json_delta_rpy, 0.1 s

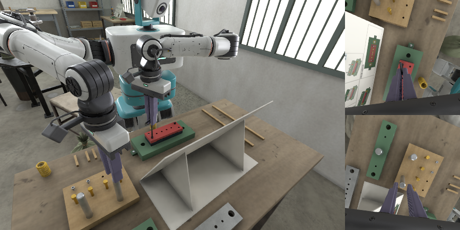R 537 -277 148, 0 0 -100, -94 -34 0, 25. L 364 -105 146, 1 0 -100, -85 -53 0, 4. Base. Camera 854 -282 539, -72 39 -58, 45 89 4

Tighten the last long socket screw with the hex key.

{"left": {"rotation": {"roll": -0.1, "pitch": -0.1, "yaw": -1.3}, "grip": 0.00}}
